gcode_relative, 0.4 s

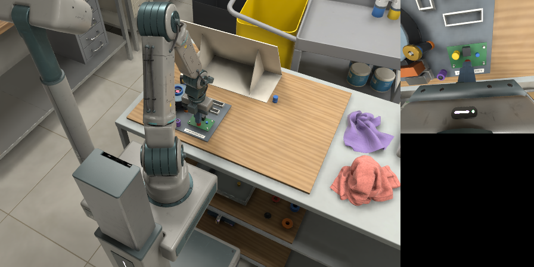R 397 73 63, 1 -1 -100, -2 -100 1, 0. Base. Camera -467 -446 1180, 55 33 -77, 48 -88 -3

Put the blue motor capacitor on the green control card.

G91 G1 X25.1 Y-33.5 Z43.1 A0.0 B-1.0 C6.0 S0.0
